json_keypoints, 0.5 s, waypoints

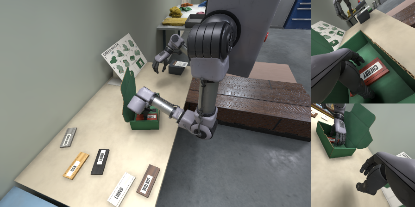R 450 -151 133, 9 15 -98, 49 85 17, 31, tips 14 24 124, 23 70 125, 5 70 125, -13 71 121, -33 70 110. L 356 178 20, 0 0 -100, -49 87 0, 85, tips 15 3 125, 25 -97 126, 5 -97 126, -15 -97 122, -38 -96 107. Base. Camera -71 652 714, 43 -59 -68, -84 -53 -7
{"right": {"points": [439.0, -168.5, 251.1, 437.4, -172.7, 128.5, 462.5, -129.0, 137.4], "thumb": [14.5, 23.9, 124.3], "index": [22.5, 69.8, 125.4], "middle": [5.0, 70.2, 125.1], "ring": [-12.9, 70.6, 121.4], "little": [-33.0, 70.4, 109.6]}, "left": {"points": [356.0, 178.9, 140.3, 330.2, 224.2, 20.1, 381.7, 132.6, 20.5], "thumb": [14.9, 3.3, 124.6], "index": [25.1, -97.0, 125.7], "middle": [5.0, -96.6, 125.7], "ring": [-15.3, -97.0, 121.8], "little": [-38.3, -95.5, 106.5]}, "base": [0.0, 0.0, 0.000]}

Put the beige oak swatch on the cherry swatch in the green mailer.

{"right": {"points": [439.0, -168.5, 251.1, 437.5, -172.5, 128.6, 462.4, -129.1, 137.4], "thumb": [14.4, 24.0, 124.3], "index": [22.4, 69.9, 125.4], "middle": [5.0, 69.5, 125.1], "ring": [-13.2, 69.9, 121.3], "little": [-32.7, 69.9, 109.6]}, "left": {"points": [349.5, 184.4, 224.9, 328.7, 232.2, 104.8, 376.1, 138.8, 105.1], "thumb": [15.0, 2.3, 124.6], "index": [25.2, -97.1, 125.7], "middle": [5.0, -96.8, 125.7], "ring": [-15.5, -97.2, 121.8], "little": [-38.7, -95.6, 106.8]}, "base": [-0.1, 0.0, 0.000]}
